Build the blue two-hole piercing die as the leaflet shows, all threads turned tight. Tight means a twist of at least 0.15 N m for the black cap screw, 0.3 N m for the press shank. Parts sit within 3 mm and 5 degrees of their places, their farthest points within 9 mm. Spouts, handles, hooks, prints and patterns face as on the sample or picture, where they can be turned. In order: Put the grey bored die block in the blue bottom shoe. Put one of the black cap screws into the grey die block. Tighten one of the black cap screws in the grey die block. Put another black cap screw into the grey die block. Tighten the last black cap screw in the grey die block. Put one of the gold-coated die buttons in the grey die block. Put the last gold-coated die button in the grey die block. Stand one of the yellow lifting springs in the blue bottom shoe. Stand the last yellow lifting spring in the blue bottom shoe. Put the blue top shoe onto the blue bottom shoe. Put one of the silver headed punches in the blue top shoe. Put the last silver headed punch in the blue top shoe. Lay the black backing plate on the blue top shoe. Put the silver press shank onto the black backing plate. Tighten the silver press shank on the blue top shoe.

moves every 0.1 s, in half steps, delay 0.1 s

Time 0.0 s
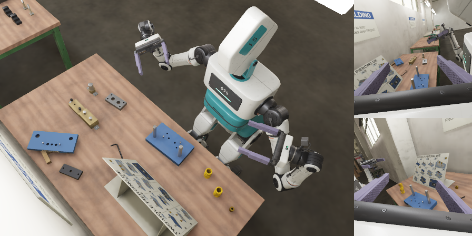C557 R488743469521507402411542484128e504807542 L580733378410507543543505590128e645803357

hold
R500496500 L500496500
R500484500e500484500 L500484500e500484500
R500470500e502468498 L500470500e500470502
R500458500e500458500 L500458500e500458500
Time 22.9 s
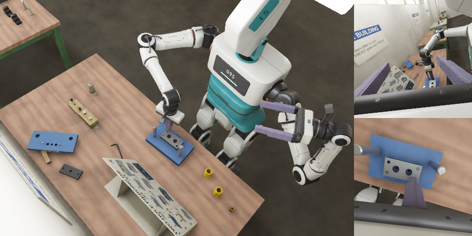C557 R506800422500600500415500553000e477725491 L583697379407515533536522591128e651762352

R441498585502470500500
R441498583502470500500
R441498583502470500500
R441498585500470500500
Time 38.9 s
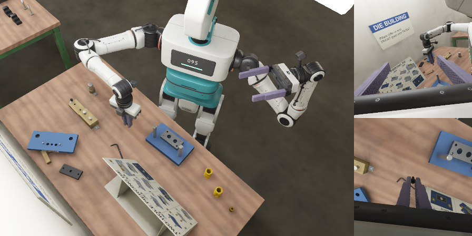C557 R460779413500600500587500451012e413721469 L576698410403515479483522596128e648762423

R566506481500464500500
R566508483498464500500
R568510483498464498500e538496454
R567510485500464498500
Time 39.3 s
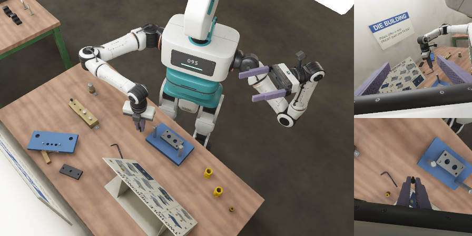C557 R476781408500600500598500481012e421721457 L576698410403515479483522596128e648762423

R567510487500464500500
R567514489498464500500
R566514491498464500500
R566516491500464500500
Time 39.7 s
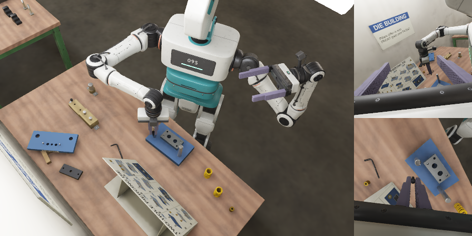C557 R492783405500600500600500509012e430721447 L576698410403515479483522596128e648762423

R566516491500464500500
R566516493500464498500
R566516495498464498500
R566518495498464500500
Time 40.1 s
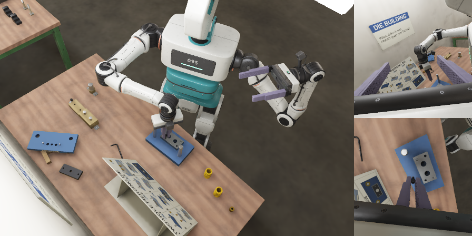C557 R506787403500600501593500536012e441723439 L576698410403515479483522596128e648762423

R560518494500468500500
R541522495500478500500
R521524497498488498500
R506516499
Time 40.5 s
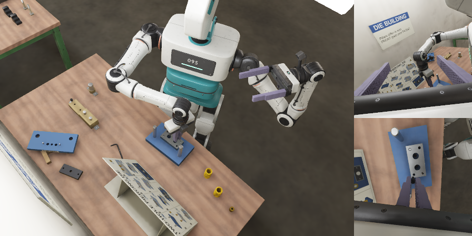C557 R519791402500600500583500556012e451725434 L577698410403515479483522596128e648762423

R500506500500500500500
R500500500
hold
hold
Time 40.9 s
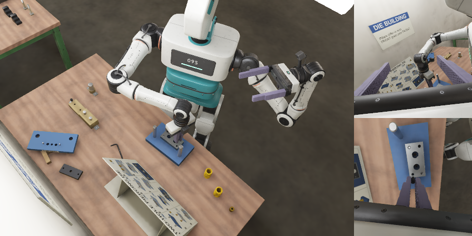C557 R519793402500600500582500558012e452726434 L576698410403515479483522596128e648762423

hold
R500510500
R498522500
R498532500500500498500
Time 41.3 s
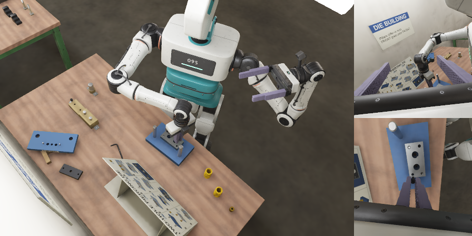C557 R520795402500600500582500558012e452727434 L576698410403515479483522596128e648762423

R498536500
R500532498
R500526498
R500522500
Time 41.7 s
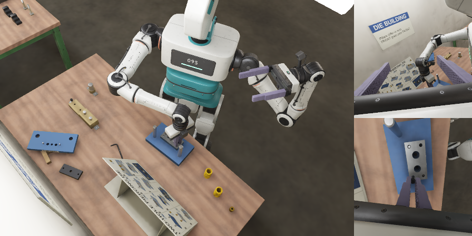C557 R519802401501600500582499558012e451731434 L576698410403515479483522596128e648762423

R500522500
R500520500
R500518500
R500510500
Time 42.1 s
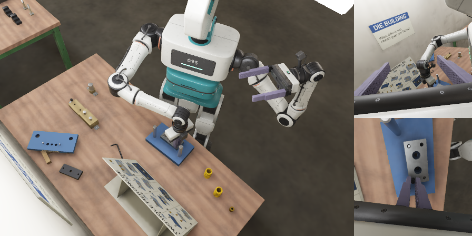C557 R519806401501600500582499558012e452733434 L576698410403515479483522596128e648762423

R500504500
hold
hold
R498502500500528500500
R498502500500558500500
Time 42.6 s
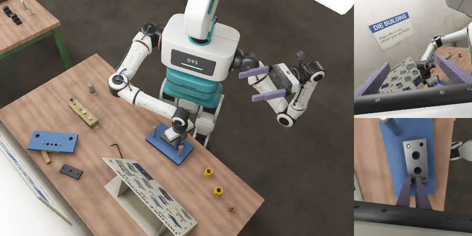C557 R519807402501600500582499558012e452734434 L576698410403515479483522596128e648762423

R498502500500582500500
R498502500502598500500
R498502500502606500500
R498502500502608500500
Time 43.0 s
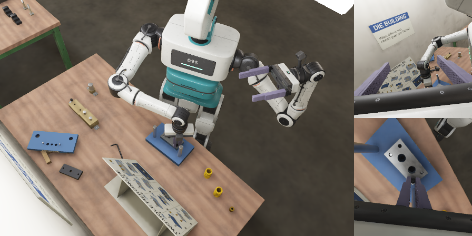C557 R519807402501600500600499495012e451735435 L576698410403515479483522596128e648762423

R498502500502608500500
R500502500502606500500
R500502500502606500500
R500502500502606500500
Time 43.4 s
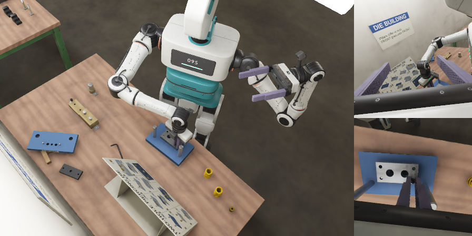C557 R519807402501600500565499424012e451736435 L576698410403515479483522596128e648762423

R500502500502606500500
R500502500502606500500
R500502500502606500500
R500502500502606500500
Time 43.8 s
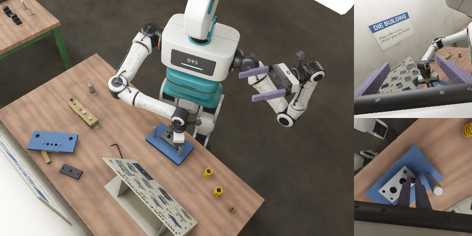C557 R519807402501600500490500401012e451738435 L576698410403515479483522596128e648762423

R500502500502606500500
R500502500502606500500
R500502500502606500500
R500502500502608500500
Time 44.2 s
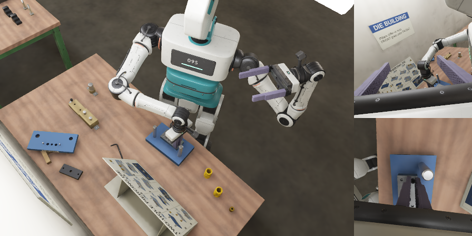C557 R519807402501600500421500438012e451741436 L576698410403515479483522596128e648762423

R500502500502608500500
R500502498502606500500
R500502498502606500500
R500502498500606500500
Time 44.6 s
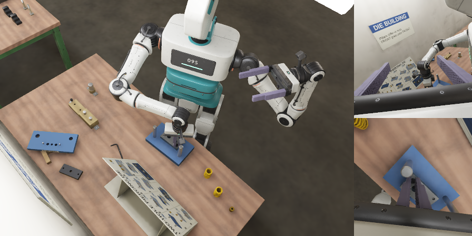C557 R519807402501600500401501515012e452744436 L576698410403515479483522596128e648762423

R500502498500606500500
R500502498502606500500
R500502498502606500500
R500502498502604500500
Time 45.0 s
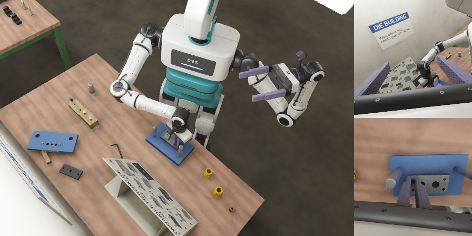C557 R519807402501600500442501582012e453747437 L576698410403515479483522596128e648762423

R500502498502588500500
R500502498502568500510
R500502500502540500507
hold
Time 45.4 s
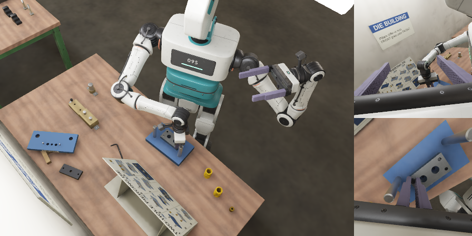C557 R519807402501600500498500600012e453750438 L576698410403515479483522596128e648762423

hold
hold
hold
R500498500500494500500
